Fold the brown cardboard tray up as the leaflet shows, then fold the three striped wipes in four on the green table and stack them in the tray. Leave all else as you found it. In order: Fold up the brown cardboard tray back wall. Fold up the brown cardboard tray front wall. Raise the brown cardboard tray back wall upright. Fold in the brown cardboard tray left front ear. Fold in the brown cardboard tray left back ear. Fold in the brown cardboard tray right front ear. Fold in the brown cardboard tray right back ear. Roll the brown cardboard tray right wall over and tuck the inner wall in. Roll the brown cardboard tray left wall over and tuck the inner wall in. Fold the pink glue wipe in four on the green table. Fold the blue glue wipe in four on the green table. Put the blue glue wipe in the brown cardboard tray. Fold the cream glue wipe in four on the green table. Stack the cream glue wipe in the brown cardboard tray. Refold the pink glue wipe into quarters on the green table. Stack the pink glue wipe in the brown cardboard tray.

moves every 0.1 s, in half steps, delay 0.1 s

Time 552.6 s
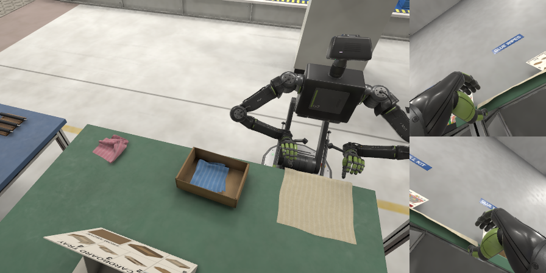C547 R602751442484520403493402480050t515515624i521579625m504580625r487580622l472581609e543740519 L661751423455520413506598519050t515486625i521421625m504421625r488420622l472419609e751735445

R497508487478500508500 L495510487478500506500e489522504
R498504491487500503500 L496502491487500505500
hold
L500498500
hold
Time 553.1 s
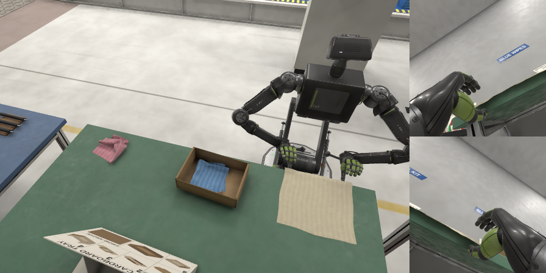C547 R601752439484506401498400495050t515515624i521579625m504580625r487580622l472581609e546744517 L660752420454505411501600505050t515486625i521421625m504421625r488420622l472419609e748741446

hold
R500498498500500502500 L500498498
R499496496 L499496496
R497496493 L498496491
R496496491498500500500 L498496491498500500500
R496496491 L498496491
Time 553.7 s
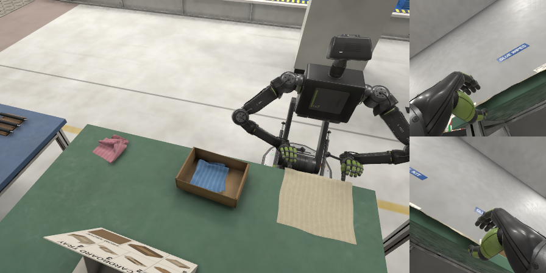C547 R601752438484505401498400495050t515515624i521579625m504580625r487580622l472581609e546743516 L660752419454505411501600505050t515486625i521421625m504421625r488420622l472419609e748740446

R498494491 L496496491
R498496491500500502500 L496496491
R498496491498500502500 L498496491
R498496491 L498496491498500500500
R498496491 L498496491
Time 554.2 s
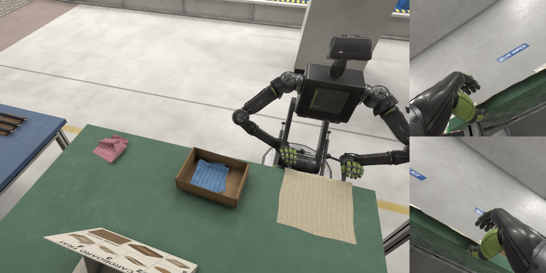C547 R600751435484504401499400497050t515515624i521579625m504580625r487580622l472581609e546743515 L659751416454505411502600504050t515486625i521421625m504421625r488420622l472419609e748740445

R496496491 L496496491
R497496493500500502500 L497496493
hold
L500498500
hold
hold
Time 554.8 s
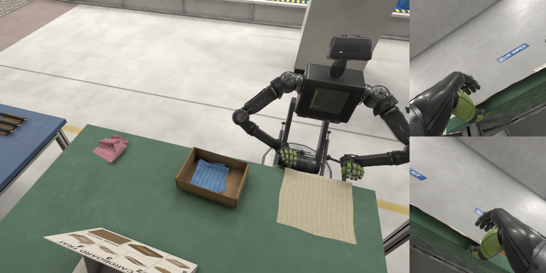C547 R599751433484503401500400497050t515515624i521579625m504580625r487580622l472581609e546743515 L658751414454504411502600504050t515486625i521421625m504421625r488420622l472419609e747739445

R502496500t500505500i500495500m500495500r500495500l500495500 L499496504t500495500i500505500m500505500r500505500l500505500
R504494501 L497494503
Rt500505500i500495500m500495500r500495500l500495500 Lt500494500i500505500m500505500r500505500l500505500
Rt500504500i500495500m500495500r500495500l500495500 Lt500495500i500505500m500505500r500505500l500505500
Rt500503500i500495500m500495500r500495500l500495500 Lt500496500i500505500m500505500r500505500l500505500
Rt500503500i500495500m500495500r500495500l500495500 Lt500496500i500504500m500505500r500505500l500505500
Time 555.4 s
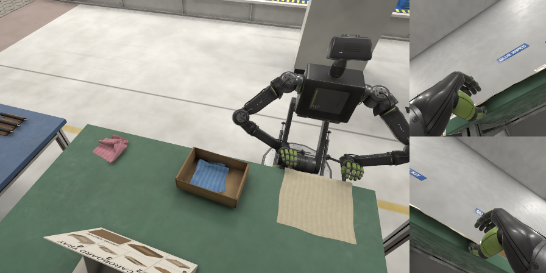C547 R600750433484503401500400497037t515520624i521572625m504573625r487573622l472574609e546743514 L657750414454504411502600504036t515479625i521428625m504428625r488427622l472426609e747739445

Rt500504500i500495500m500495500r500495500l500495500 Lt500495500i500504500m500505500r500505500l500505500
Ri500495500m500495500r500495500l500495500 Lt500495500i500504500m500505500r500505500l500505500
Rt500504500i500495500m500495500r500495500l500495500 Lt500495500i500504500m500505500r500505500l500505500
Rt500504500i500495500m500495500r500495500l500495500 Lt500495500i500505500m500505500r500505500l500505500
Rt500504500i500495500m500495500r500495500l500495500 Lt500495500i500504500m500505500r500505500l500505500
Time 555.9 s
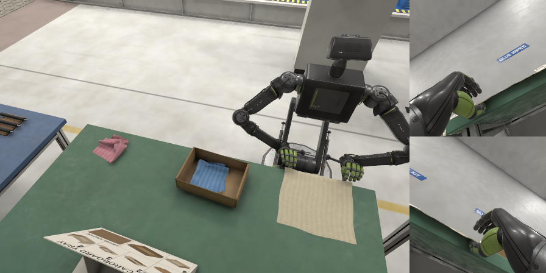C547 R600750433484503401500400497025t515525624i521565625m504565625r487565622l472567609e546743514 L657750414454504411502600504023t515472625i521434625m504435625r488435622l472433609e747739445

Rt499504500i500495500m500495500r500495500l500495500 Lt500495500i500505500m500505500r500505500l500505500
Rt499504500i500495500m500495500r500495500l500495500 Lt500495500i500505500m500505500r500505500l500505500
Rt500505500i500495500m500495500r500495500l500495500 Lt500494500i500505500m500505500r500505500l501505500
Rt500505500i500495500m500495500r500495500l500495500 Lt500494500i500505500m500505500r500505500l501505500
Rt500505500i500495500m500495500r500495500l500495500 Lt500494500i500505500m500505500r500505500l500505500
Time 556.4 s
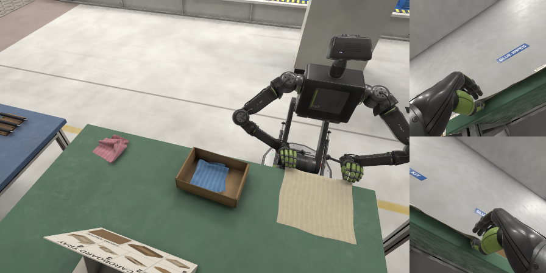C547 R599750433484503401500400497011t515532624i521557625m504557625r487557622l472559609e546743514 L658750414454504411502600504007t515465625i521441625m504443625r488443622l472441609e747739445

Rt500505500i500495500m500495500r500494500l500495500 Lt500494500i500505500m500505500r500505500l500505500
Rt500505500i500494500m500495500r500494500l500495500 Lt500494500i500505500m500505500r500505500l500505500
Rt500505500i500494499m500494500r500494500l500495500 Lt500493500i500505500m500505500r500506500l500505500
Rt500505500i500495499m500494500l500495500 Li500506499m500506499r500505500l500504500
Rt500506500 Lm500503499
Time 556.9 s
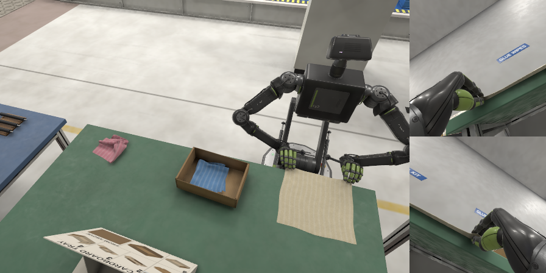C547 R599750433484503401500400497000t515537625i521551626m504549626r487549622l472551609e546743514 L658750414454504411502600504000t515459626i521446627m504449626r487451622l472449609e747739445

Rt500508499 Lt500488496i499509497m500505498
Rt500507498 Lt501481493i499512496m500506497
Rt501513495i499492497m501495497 Lt501476491i499514495m501507497
Rt502520492i498489495m501494496 Lm501507497
Rt502522492i498488495m501493496 Li498514495
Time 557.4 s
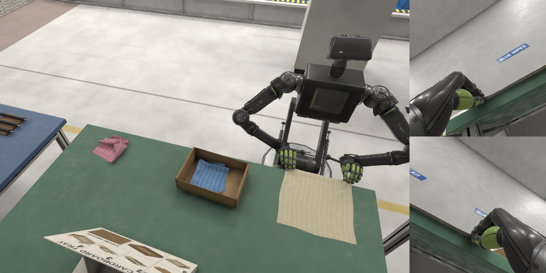C547 R600750433484503401500400497000t515538625i521550626m504548626r487547622l472549609e546743514 L657750414454504411502600504000t516458626i523448626m504451626r488453622l472451609e747739445

Rt502521492
hold
hold
R500488500505500497500 L502488500504500501500
R500478500509500496500 L500478500509500498500
R498466500515500495500 L500466500513500495500e513472495
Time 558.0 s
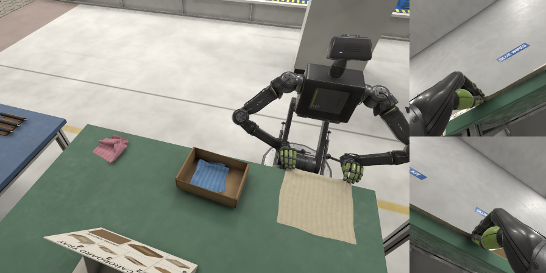C547 R599749433484506401498400494000t514539625i520550626m504548626r487547622l472549609e546742515 L657749414454506411502600506000t516457626i523448626m504452626r488453622l472451609e747739445

R498458498520500492500 L500458498518500494500e518464494
R498456498522500492500 L501456496522500494500e519464496
R499458496524500493500 L499458494524500493500
R497458493524500491500e486462499 L497458493524500491500
R497460493524500491500 L497460493524500491500
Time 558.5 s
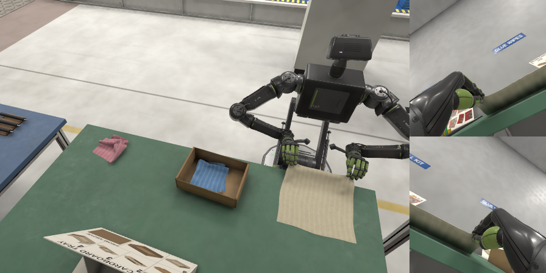C547 R599739432485527405491404475000t514539625i520551626m504548626r487547622l472549609e541735516 L657739413455526414508597525000t516457625i523448626m504452626r488453622l472451609e752730444

R497460493524500493500 L497460493524500493500t501478492
R497460493524500493500 L499460494524500493500
R497462493524500493500 L499462494524500491500
R497462493526500491500 L498462491524500491500e506448493
R497464495526500491500 L497464493524500491500e501450494
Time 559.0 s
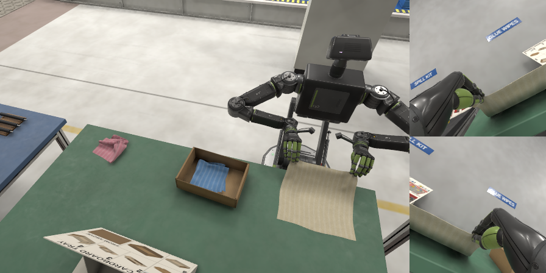C547 R598730430488549414484413453000t514540625i520551626m504548626r487547622l472549609e539725515 L656730411458548423515587547000t516456625i524447626m504451626r488453622l472451609e755720443

R497464495526500493500 L499464496524500491500e505454497
R498466498524500493500 L500466498526500491500
R500468498524500491500 L500466498526500491500
R498466498526502491500e498452491 L499466496524500491500
R498466498526502491500e503452488 L499466496524500491500
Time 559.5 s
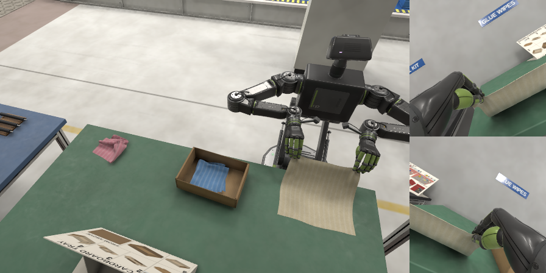C547 R598722428493568427478428434000t514540625i520551626m504548626r487547622l472549609e538714513 L656721410462568437522572566000t516456625i524447626m504451626r488453622l472451609e755708442

R499466496524500493500 L499466496524500491500
R498468498524500493500 L501470496524500491500
R498472500520500494500 L500474498520500494500
R500480500515500495500 L500480500515500495500
R500488500 L500488500
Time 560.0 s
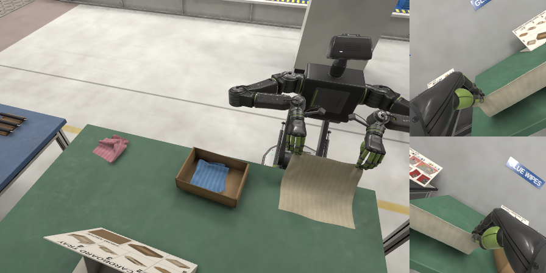C547 R598714428497582443473445421000t514540625i520551626m504548626r487547622l472549609e539703511 L656714409467582453526555579000t516456625i524447626m504451627r488453622l472451609e754697442

hold
L502498502
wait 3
R497502493504500499500 L497500493504500499500
R493504484511498496500 L494502482511500496500
R490506471516498493500 L490506471515500495500
